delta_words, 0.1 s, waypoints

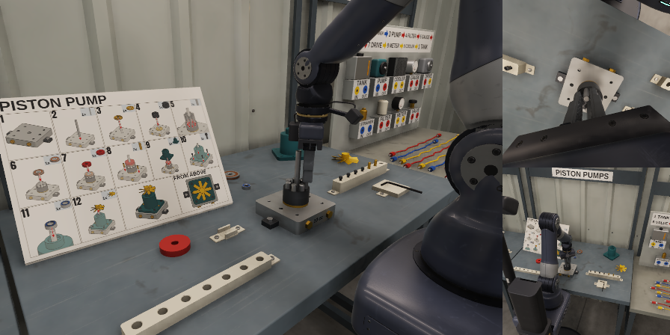R 126 253 652, 0 100 0, -18 0 -98, 16. Base. Camera 352, 0 34 94, 100 -1 0

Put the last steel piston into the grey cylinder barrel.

R up 8 tipaway 0 B500500500
